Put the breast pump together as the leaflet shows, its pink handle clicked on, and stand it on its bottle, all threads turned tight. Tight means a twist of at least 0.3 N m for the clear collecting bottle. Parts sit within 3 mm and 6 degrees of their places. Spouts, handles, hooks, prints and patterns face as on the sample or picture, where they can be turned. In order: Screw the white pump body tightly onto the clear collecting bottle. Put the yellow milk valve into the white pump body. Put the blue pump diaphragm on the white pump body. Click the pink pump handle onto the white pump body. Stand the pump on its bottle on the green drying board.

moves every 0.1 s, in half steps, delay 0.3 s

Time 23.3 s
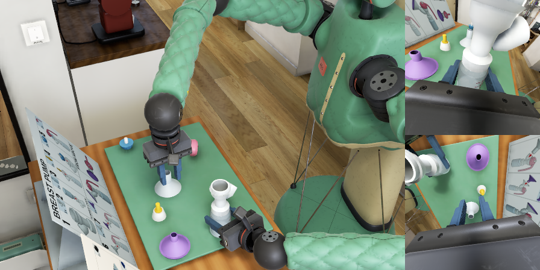C540 R473725470501600500411501454030e505652593 L505748464442527577580501560054e660708408

R498522503
hold
R502496504
hold
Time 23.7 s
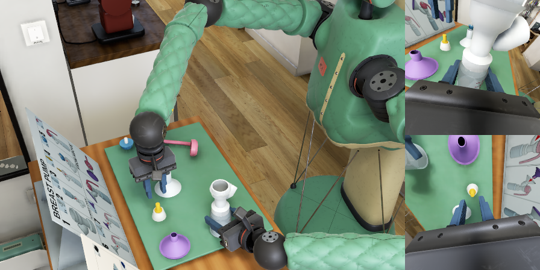C540 R465739473500600500411500455030e500660594 L505748464442527577580501560054e660707408

R501498503
R501508503
R502520504
R502530504
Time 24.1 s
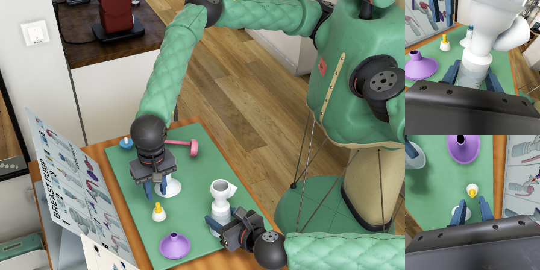C540 R465740473500600500411500455030e500661594 L505748464442527577580501560054e660708408

R502532504
R502532504
R502526504
R502514504
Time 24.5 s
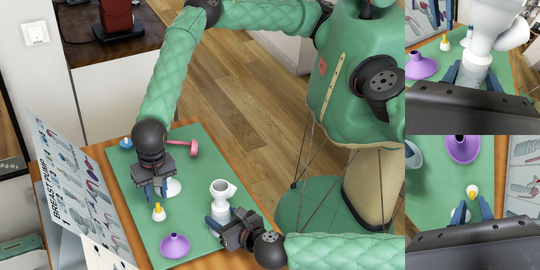C540 R465744473500600500411500455030e500662594 L505748464442527577580501560054e660708408

hold
hold
R501496503500500500470
hold
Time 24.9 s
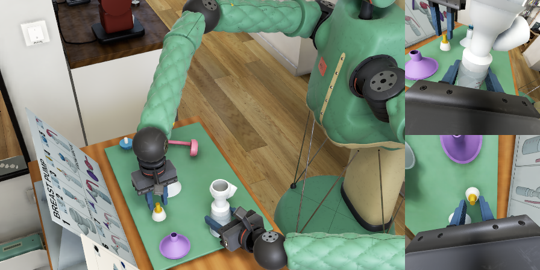C540 R465750473500600500411500455030e499665593 L505748464442527577580501560054e660708408

hold
hold
hold
hold
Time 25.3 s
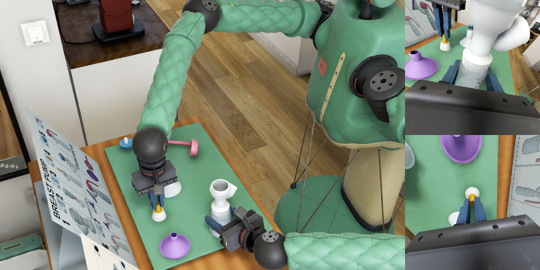C540 R465750473500600500411500455011e499665593 L505748464442527577580501560054e660708408

R503480502
R503464502
R502444504
R502432504500498500500
R509414501500494500500
R521404496499488497500
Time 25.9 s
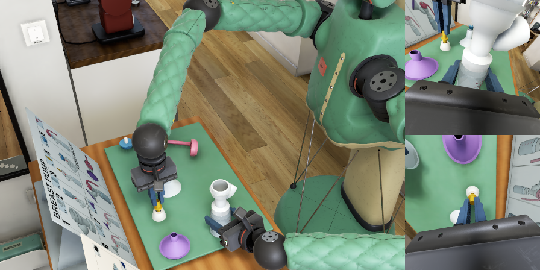C540 R465746473500600500411500455011e499664594 L505748464442527577580501560054e660707408

R537396492499482497500
R552396487499478495500
R572406480497476493500
R587420475496474495500
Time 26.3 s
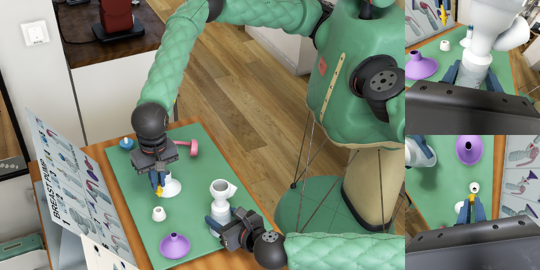C540 R468728472501600499414501449011e502657595 L505748464442527577580501560054e660707408

R600440474496472495500e530482469
R606452471497472493500
R604470471497474493500
R595482473496478495500
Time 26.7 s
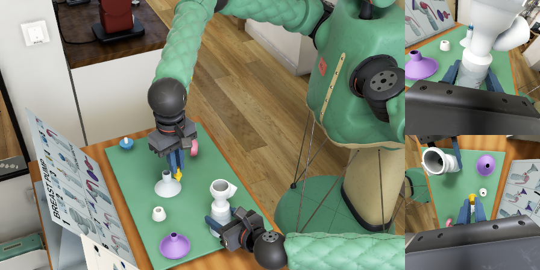C540 R483711468505600498424502435011e506649594 L505748464442527577580501560054e660708408

R571494482497486498500
R546498490
R523498497
R509498501
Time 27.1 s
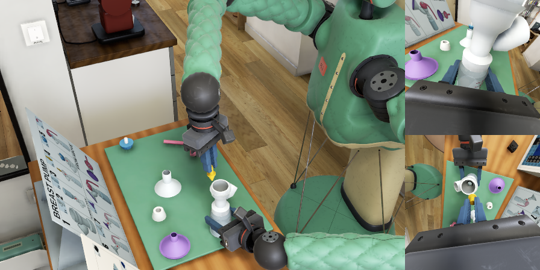C540 R504705461508600497437503422011e511644591 L505748464442527577580501560054e660708408

hold
hold
R501502503506500506500
R501510503509500512500
R502526501
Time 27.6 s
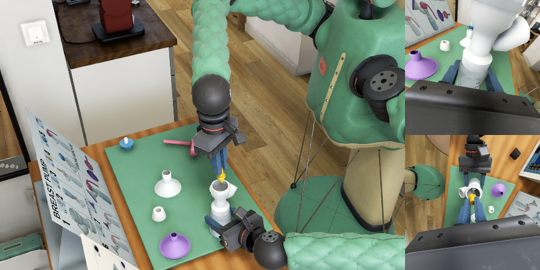C540 R508706460509600497438503422011e512644589 L505748464442527577580501560054e660708408

R501538503501500505500
R500548504
R500548504
R501540503
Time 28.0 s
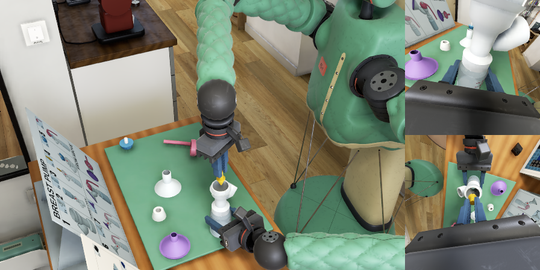C540 R508709460503600501438503422011e515643587 L505748464442527577580501560054e660708408

R502532504
R503520502
R502514504500500500510
R502508504500500500504
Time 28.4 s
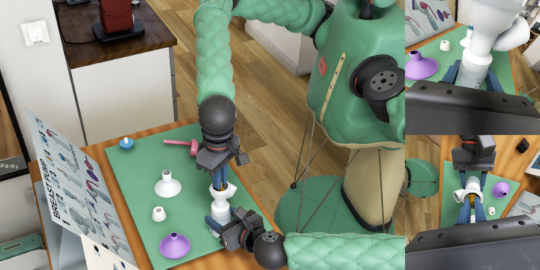C540 R507719460503600501438502422011e513647586 L505748464442527577580501560054e660708408

hold
hold
hold
hold
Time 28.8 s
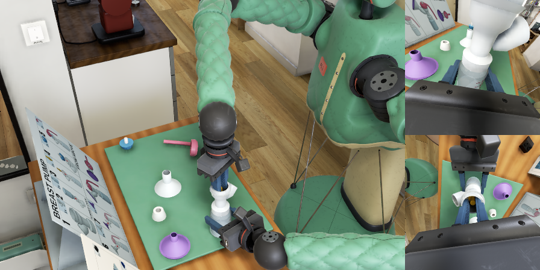C540 R507722460502600501438502422016e512648586 L505748464442527577580501560054e660708408

R501496503
R501490503
R502484501499500502500
R503478502500500504500
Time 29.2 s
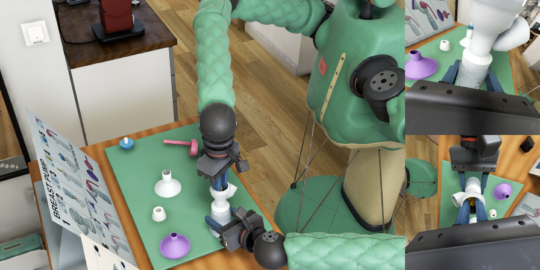C540 R507723460503600501438502422015e512648586 L505748464443527577580500560054e660708408

R503478502500500504500
R503484502
R501494503499500502485
R501506503
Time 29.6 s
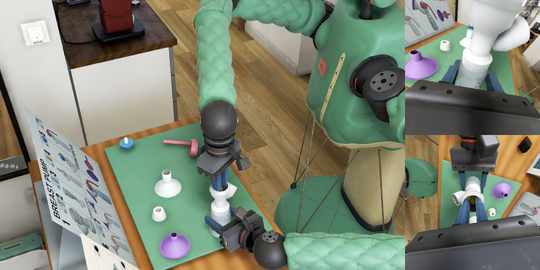C540 R508721460501600501438501422015e513647586 L505748464442527577580501560054e660708408

R501516503
R502522504
R502524504
R502524504
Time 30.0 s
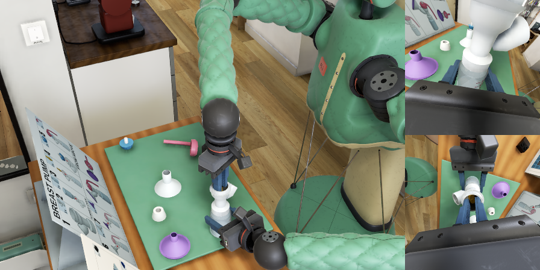C540 R508721460500600500438500422002e513646586 L505748464442527577580501560054e660708408

R501528503
R500530500
hold
hold
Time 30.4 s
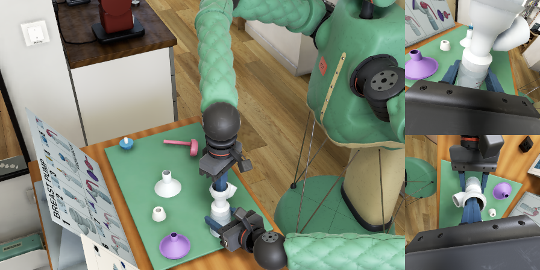C540 R508723460500600500438500422000e513647586 L505748464442527577580500560054e660708408

R499512502
R499492502
R501464503
R503440507
R497446517
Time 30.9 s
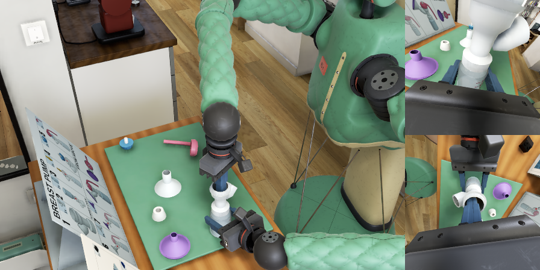C540 R508723460500600501438500422000e513648586 L505748464442527577580500560054e659708408

R485466528500500500530
R458486554
R438494577
R423498594
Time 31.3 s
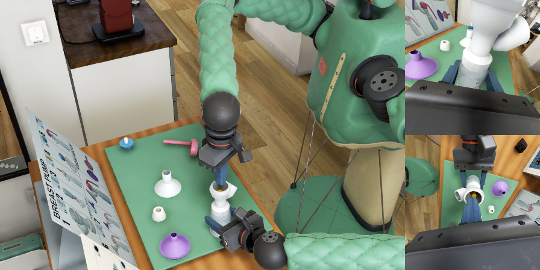C540 R508715461500600500438500422000e514644588 L505748464442527577580501560054e660708408

R421500600
R419502600
R419504600500502500500
R421508597
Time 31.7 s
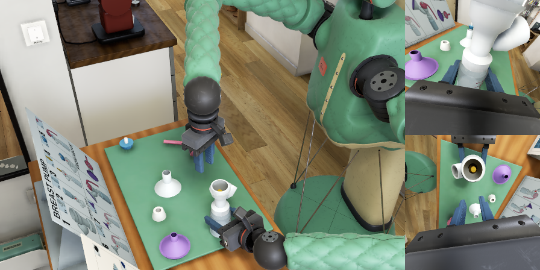C540 R496714475500600501438500422030e506641601 L505748464442527577580501560054e660708408

R420510599
R421514597
R420516599
R421520597e475522562
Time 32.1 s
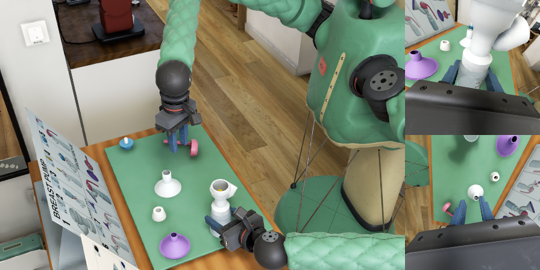C540 R478715495500600500437500422030e498641620 L505748464442527577580501560054e660708408

R420524599
R422530595
R423534594500502500500
R423546594
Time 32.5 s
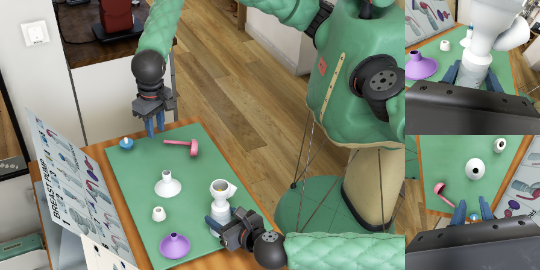C540 R461719515500600500437500422030e492644638 L505748464442527577580501560054e660708408

R430554586
R438568577
R451574562
R469564540
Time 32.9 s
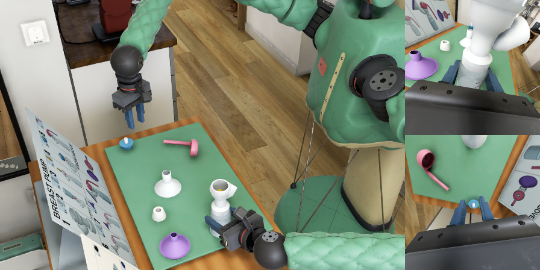C540 R445727535501600500436501423030e487649653 L505748464442527577580501560054e660708408

R488546521
R499522506
hold
hold
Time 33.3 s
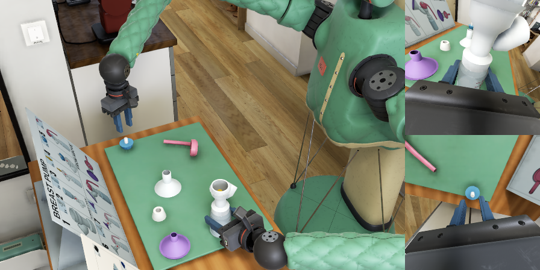C540 R434742548501600500436501423030e483658661 L505748464442527577580501560054e660708408

hold
R501510503
R501522503e494516483
R502532504499502502500
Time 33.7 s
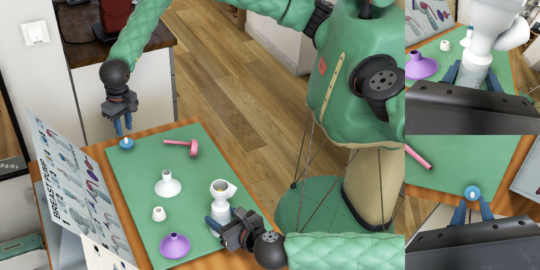C540 R433745548500600501436501423030e482659662 L505748464442527577580501560054e660707408

R503532502
R503532502
R501526503
R501514503
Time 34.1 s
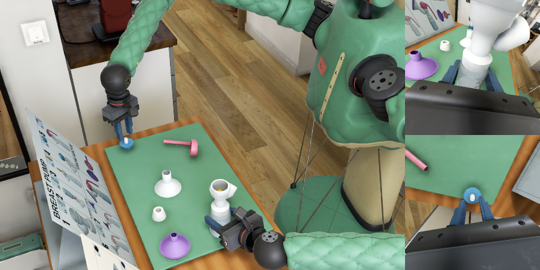C540 R433751548500600500436500423030e482660661 L505748464442527577580501560054e660707408

hold
hold
R502496501500500500470
R501498503
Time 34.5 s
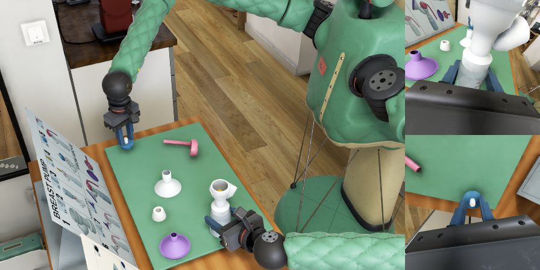C540 R433756548500600500436500423030e481663661 L505748464442527577580501560054e660707408

R501498503
hold
hold
hold
hold
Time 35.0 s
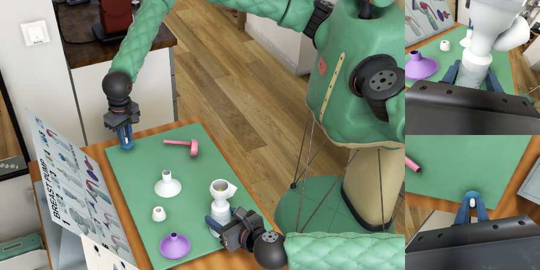C540 R433756548500600500436500423011e481663661 L505748464442527577580501560054e660707408

hold
R502480501
R503458502
R509428496497496501500
R517408487500494500500
R530398469500490500500
R544400450500486500500
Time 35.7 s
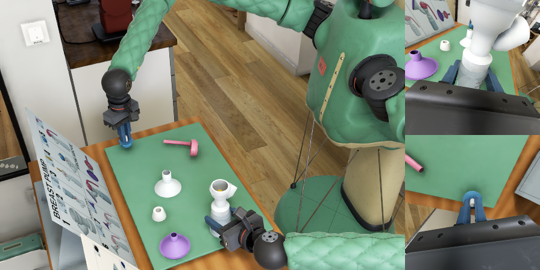C540 R433752548500600500436500423011e482661661 L505748464442527577580501560054e660707408

R557408436500486500500
R567420428500486500500e517468433
R570432423500486500500e518472427
R576440417500486500500
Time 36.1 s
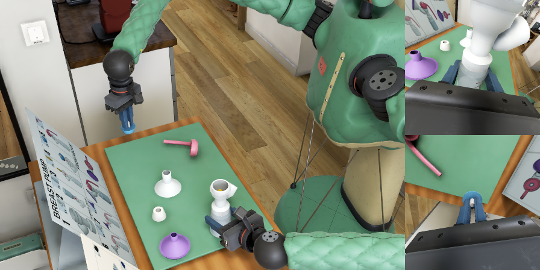C540 R439733542499600500441499419011e485653658 L505748464442527577580501560054e660707408

R578452414500488500500
R579458412498488499500
R580466410498488499500
R581470411500490500500
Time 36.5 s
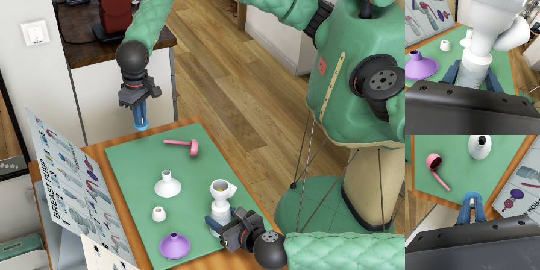C540 R453718525499600500450500414011e489645646 L505748464442527577580501560054e660707408

R583474408500490500500
R584478406497488501500
R583484408497488501500
R582486407500488500500
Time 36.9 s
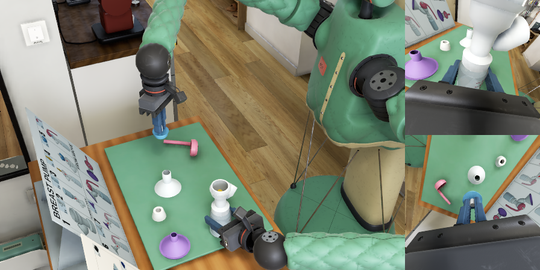C540 R469712506500600500457500410011e494642631 L505748464442527577580501560054e660707408

R582492407500488500500e543514390
R582496409500490500500
R581498411498492499500
R577500415
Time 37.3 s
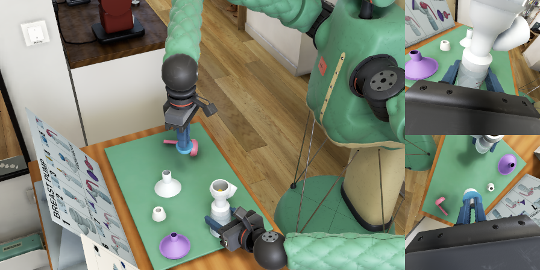C540 R487708486500600500465500406011e501641612 L505748464442527577580501560054e660707408

R555502440499498502500
R537502462
R519500484
R507498497498500499500
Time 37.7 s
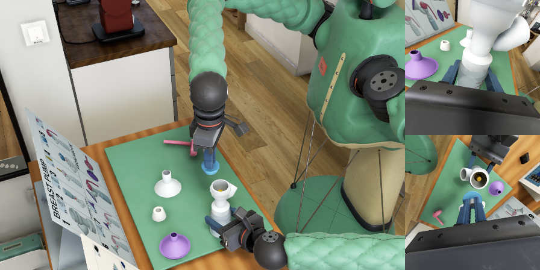C540 R503708466500600500470500404011e510643594 L505748464442527577580501560054e660708408

hold
hold
R497508501
R496522500
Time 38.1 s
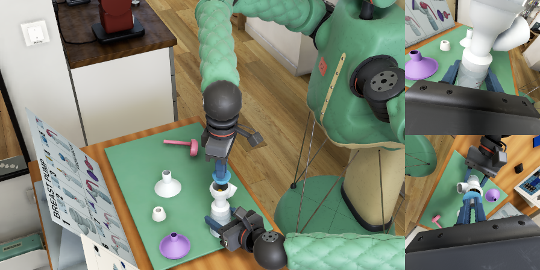C540 R508709461500600500471500404011e513644588 L505748464442527577580501560054e660708408

R497530501
R501528503
R501526503
R501526503
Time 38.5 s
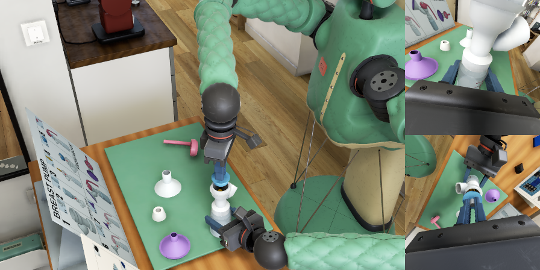C540 R507711460500600500471500404011e512645588 L505748464442527577580501560054e660708408

R501530503
R501528503502500501500
R501526503
R501524503
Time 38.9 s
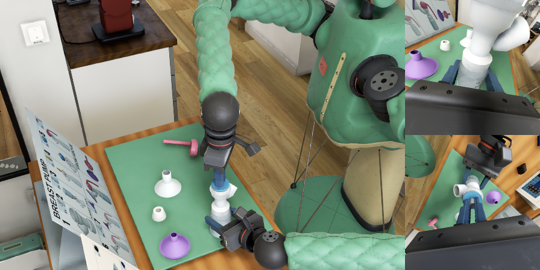C540 R507717460500600499471499404011e511648587 L505748464442528577580501560054e660708408

R500518504
R500510504
R500502504
R500496504
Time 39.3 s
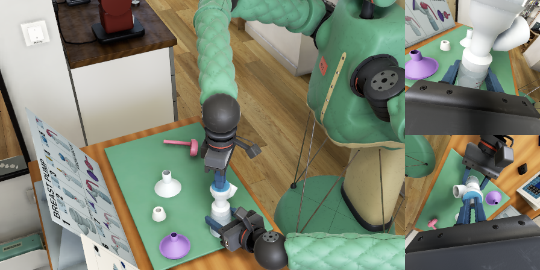C540 R508717460500600500471500404011e511648587 L505748464442527577580501560054e660708408

R500494504
hold
hold
R502494504
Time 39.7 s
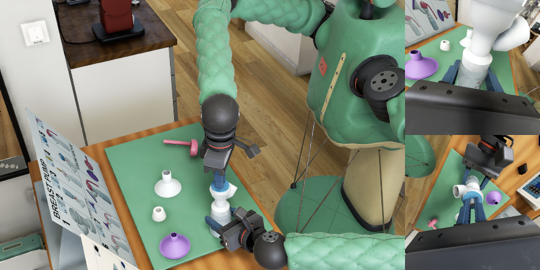C540 R507717460500600500471500404011e511648587 L505748464442527577580500560054e660708408

R502494504500500500514
hold
hold
hold
R501494503
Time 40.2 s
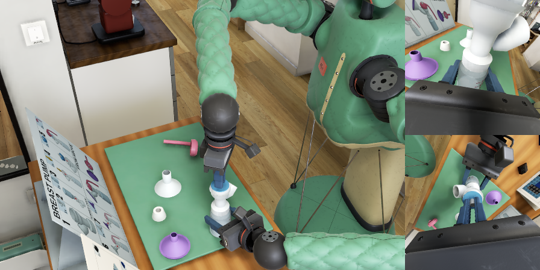C540 R507717460500600500471500404011e511648587 L505748464442527577580501560054e660708408

R501482503
R502468504
R500464512500498504500
R497470528501496510540
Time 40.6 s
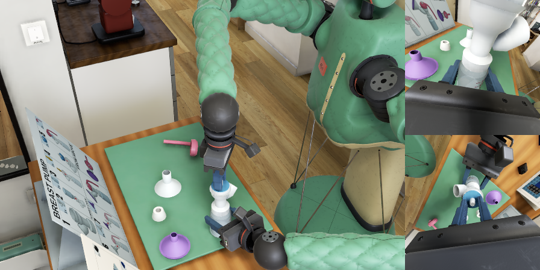C540 R507717460500600500471500404025e511648587 L505748464442527577580501560054e660708408

R491480562503492518540
R487490592505488526539
R480496614508486530500
R480502626510486534500
